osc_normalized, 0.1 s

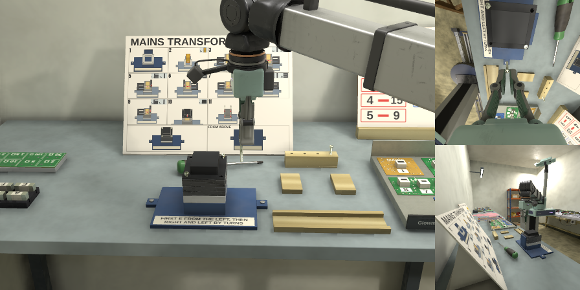R 564 -533 155, 0 0 -100, 10 -99 0, 8. Base. Camera 566 285 505, 6 -91 -41, -100 -6 -2

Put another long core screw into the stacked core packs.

[0.043, 0.045, -0.012, 0.000, 0.000, 0.000, 1.00, 0.000, 0.000, 0.000]
